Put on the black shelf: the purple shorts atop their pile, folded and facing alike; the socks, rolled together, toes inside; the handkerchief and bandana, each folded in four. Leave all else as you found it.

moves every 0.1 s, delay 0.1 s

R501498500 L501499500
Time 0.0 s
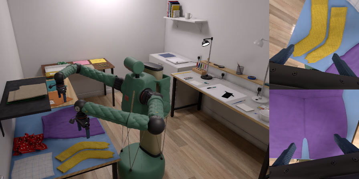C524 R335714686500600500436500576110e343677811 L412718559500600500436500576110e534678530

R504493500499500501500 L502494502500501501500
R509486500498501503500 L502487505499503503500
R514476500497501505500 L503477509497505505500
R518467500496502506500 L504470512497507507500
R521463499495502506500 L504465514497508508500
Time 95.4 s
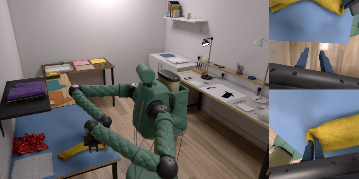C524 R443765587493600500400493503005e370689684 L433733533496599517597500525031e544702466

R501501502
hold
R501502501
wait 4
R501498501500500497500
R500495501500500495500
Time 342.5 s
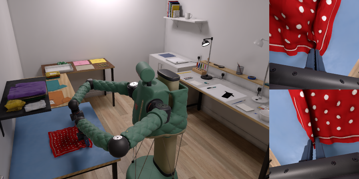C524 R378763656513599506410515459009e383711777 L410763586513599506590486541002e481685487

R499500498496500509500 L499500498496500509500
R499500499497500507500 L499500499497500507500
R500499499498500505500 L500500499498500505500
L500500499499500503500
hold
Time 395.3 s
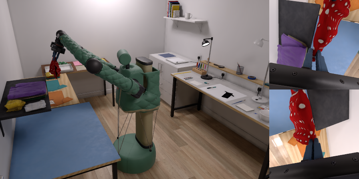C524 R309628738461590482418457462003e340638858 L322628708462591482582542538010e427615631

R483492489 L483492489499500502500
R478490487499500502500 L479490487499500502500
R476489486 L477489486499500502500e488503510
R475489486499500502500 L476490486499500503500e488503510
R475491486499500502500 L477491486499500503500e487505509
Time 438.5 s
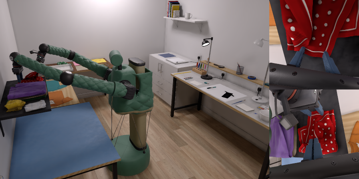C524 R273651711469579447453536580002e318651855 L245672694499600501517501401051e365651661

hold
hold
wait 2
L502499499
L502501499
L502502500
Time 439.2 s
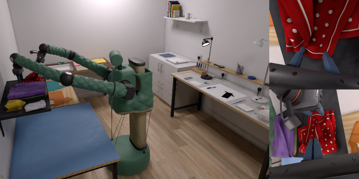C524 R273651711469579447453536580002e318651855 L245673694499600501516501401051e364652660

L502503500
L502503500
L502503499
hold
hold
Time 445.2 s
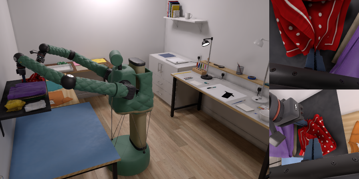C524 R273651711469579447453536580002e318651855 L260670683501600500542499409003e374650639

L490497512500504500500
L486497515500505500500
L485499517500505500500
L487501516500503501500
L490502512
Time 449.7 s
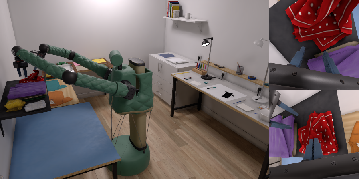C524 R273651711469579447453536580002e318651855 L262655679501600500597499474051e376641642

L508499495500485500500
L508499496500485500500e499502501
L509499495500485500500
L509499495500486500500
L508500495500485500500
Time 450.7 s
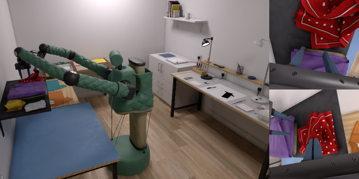C524 R273651711469579447453536580002e318651855 L269657675501600500595499530051e382640633

L505501499500492500500
hold
hold
hold
hold
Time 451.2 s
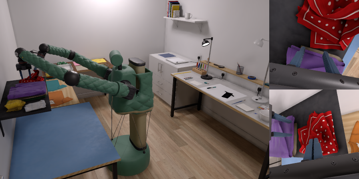C524 R272651711469579447453536580002e318651855 L270658674501600500591499541051e384640631

hold
hold
hold
L502498500
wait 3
L504502501500498501500
L507506503500497501503
L509510506500497500500
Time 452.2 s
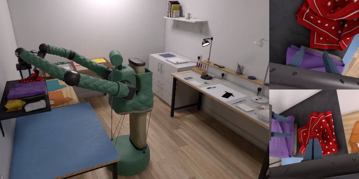C524 R273651711469579447453536580002e318651855 L270658675501600500591500542051e384640630

L509514507500496500500
L509517507500496500500
L508517505501496500500
L507518504501497500500e496511497
L505518503
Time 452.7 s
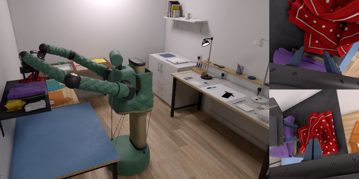C524 R273651711469579447453536580002e318651855 L274667678500600500587500549054e385643625

L504515502
L503510501
L502504500
L502500499
hold
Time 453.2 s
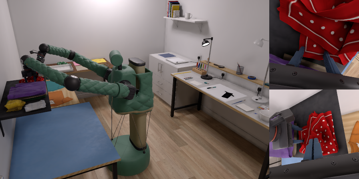C524 R273651711469579447453536580002e318651855 L275674679501600500587499550054e386646623

hold
hold
L502500499
L502502500
L501503500
L501503499
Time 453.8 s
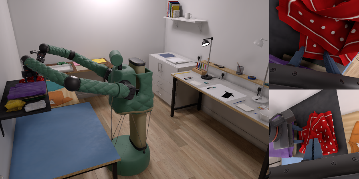C524 R273651711469579447453536580002e318651855 L275675679500600500587500550054e386647622

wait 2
L502504500
hold
L501503500
L501503500500500499490
L502503500500500500490
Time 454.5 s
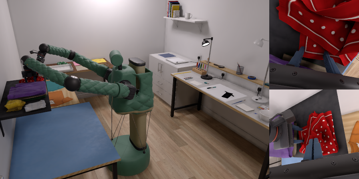C524 R273651711469579447453536580002e318651855 L275675679500600500587500550054e386647622

L502503499500500500490
L502503499500500499496
hold
hold
hold
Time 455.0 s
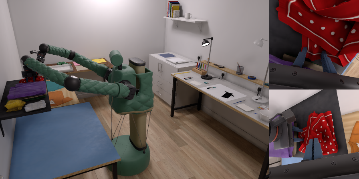C524 R273651711469579447453536580002e318651855 L275675679500600499587500550040e386647622

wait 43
L502503500501500500490
L502503500501500500490
L502503499500500499490
L501503500500500499496
hold
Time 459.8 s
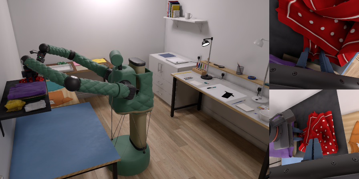C524 R273651711469579447453536580002e318651855 L275675679500600500587500550031e386647622

hold
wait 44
L502503499500500500490
L502504499500500500490
L502503500500500500490
L502503500500500499490
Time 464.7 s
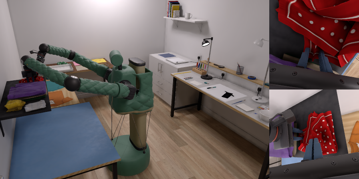C524 R273651711469579447453536580002e318651855 L275675679500600500587500550026e386647622

L502503499500500499496
hold
hold
hold
L502503500501500500493
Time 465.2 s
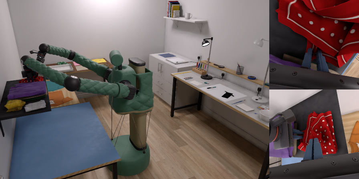C524 R273651711469579447453536580002e318651855 L275675679500600499587500550014e386647622

L502503500501500500493
hold
L501504500500500499495
hold
hold
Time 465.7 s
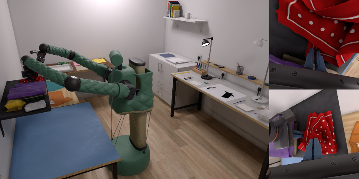C524 R273651711469579447452536580002e318651855 L275675679501600500587499550003e386647622

L502503499500500500500
hold
L501504499
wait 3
R500497504500500499500 L501496500500499500500
R498495509499500497500 L500488501500498500500
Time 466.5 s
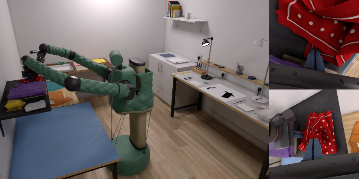C524 R273651711469579447453536580002e318651855 L275675679500600500587500550002e385647622

R496492516498501495500e500504504 L500476504500497500500
R495489521498502493500e501503506 L500468506500496500500
R496487522498503491500 L501465506500495501500
R497487520499503491500 L500468504500494501500
R496489515500506492500 L500473503500492502500e494490518
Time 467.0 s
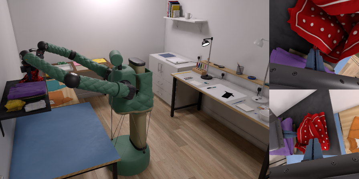C524 R270647720477580445459543580002e320652860 L274663681500600500583500555002e385642627

R496489513501509493500 L500477504500490502500
R497489512502510494500 L502480504500489502500
R498488512502510495500 L503481504500489502500
R499489511502510495500 L503482505500489503500
R499489511502510494500 L503483506500489503500
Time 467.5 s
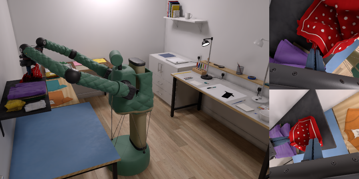C524 R267642727479584450478546586002e321650861 L274651684497600500572502569002e385635632

R499489510502510494500e501491494 L505484506500489503500
R499489509502510495500 L506485505500489502500
R500489508502510495500 L506486505500488502500e498493511
R500489508502510494500 L506487505500488502500
R500489508501510494500 L507486505500489502500
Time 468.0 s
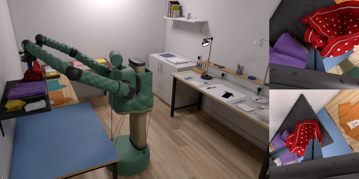C524 R266637733480588457499544590002e323644860 L275643687493600498555505583002e388629635

R500489508501510494500 L507487505500489502500
R501490508502510494500 L507488505500489503500
R501490507502510495500 L508488504500489503500
R502491505502509495500 L509488503500489502500
R502490505502510494500 L508488503500489502500
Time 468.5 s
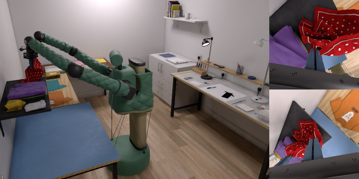C524 R265632738482591463521541589002e324640858 L278637690489599496536508593002e390625636

R502490505502511496500 L508488503500489502500
R502490506501511497500e501492495 L508487503501489503500e501494506
R503490506501511498500 L509487503501490503500
R503489506501512499500 L509487503501490503500
R503490505501512499500 L509487502501490502500
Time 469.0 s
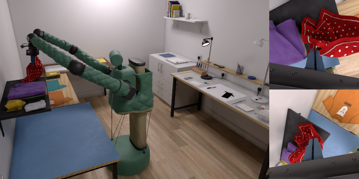C524 R265628741483593469541536584002e326636857 L282631692486599494517508598002e394620636

R503490506501511498500 L508487501502490502500
R504490506501511498500 L508488502502490502500
R505490506501512499500 L509488503501489503500
R506490506501512499500 L511487503501489503500
R507490506501512499500 L512488503501490503500e502494505
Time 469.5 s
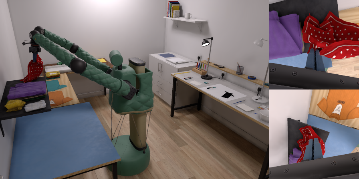C524 R266623744479594474560533573002e328632857 L285625693483598493497506600002e397616636

R507490505502511498500e503493495 L511490503501491502500
R507491505502511498500e503492495 L511490504501490502500
R508492506501512498500 L512490504502489503500
R509493507501512499500 L512492504502490503500
R509494506501511499500 L513493505501490502500
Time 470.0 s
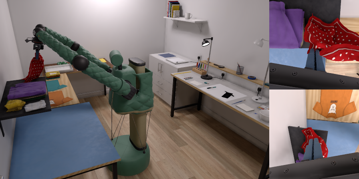C524 R269619748477596481575529559002e331627857 L291620696479598492478504597002e402611636

R510495505501511498500 L514494505501490502500
R512496506501512498500 L516495506501490503500
R514497506501511499500 L518496505501490502500
R520497508501507499500 L524497508501494501500e507496498
R527498511e505501512 L530498511e509496495
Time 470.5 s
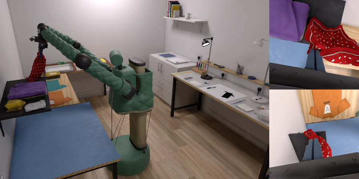C524 R274618752476596488587526542002e334625859 L298618699477597489460501592002e407608634

R531498513e507503516 L533498512e509497493
R532498514e506505516 L533498512
R532498513e508502516 L532499512
R531498512e515495517 L530499510
R526499510e513495514 L525499507
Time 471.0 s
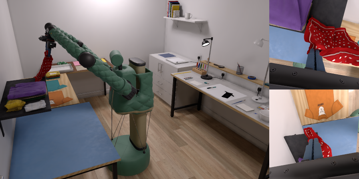C524 R289617759476597489588526540002e339625869 L314618706477597489459500591002e416604630

R520499507 L519499505
R510499503 L511498503
R503498500
hold
hold
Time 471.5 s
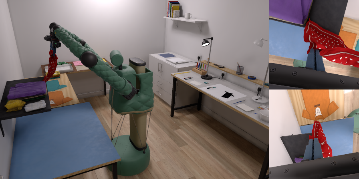C524 R297618762477597489588526540002e344623874 L322618708477597489459500591002e419603628

hold
hold
R503498499 L503498500
R503498499
hold
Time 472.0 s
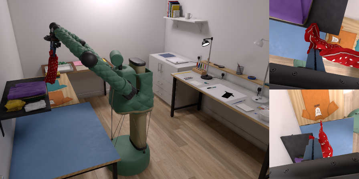C524 R297617762477597489588526540002e344623874 L322618708477597489459500591002e419602628

hold
hold
hold
hold
hold
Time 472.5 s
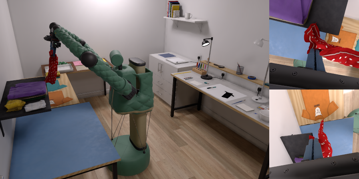C524 R297617762477597489588525540002e344623874 L322618709477597489459500591002e419602628

hold
hold
hold
hold
hold
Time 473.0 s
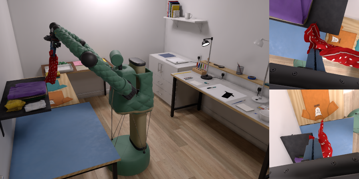C524 R297617762477597489588526540002e344623874 L322618709477597489459500591002e419602628

hold
hold
hold
B493500500
B481500500
L506497501500499501500 B467500501
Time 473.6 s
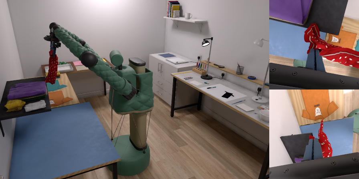C524 R297618762477597489588525540002e345623874 L322618709477597489459500591002e420602629

B455500501
L508495501 B446499501
B440499501
B439500501
B440500501
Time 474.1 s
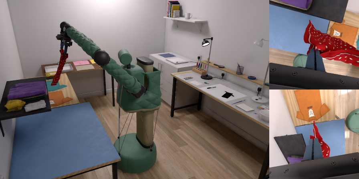C524 R322616773477597489588526541002e368623885 L347617719476596489458500591002e444602639

B445500501
B451500500
B460500500
B474500500
B487500500
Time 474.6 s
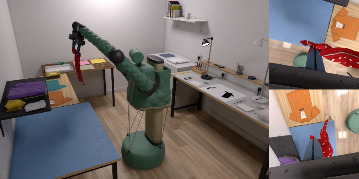C524 R346617784477597489588526541002e392623895 L371617730476597489458500591002e468603650

hold
hold
hold
hold
hold
